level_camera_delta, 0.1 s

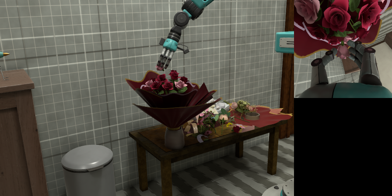R 61 194 1335, -44 87 -21, 4 -22 -97, 27, tips 0 -21 121, 19 17 122, 0 21 123, -19 19 122. Camera 604, -1 25 97, 100 6 0

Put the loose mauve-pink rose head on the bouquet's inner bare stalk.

R506491510500501500485t500507498i500501500m500495498r500496499
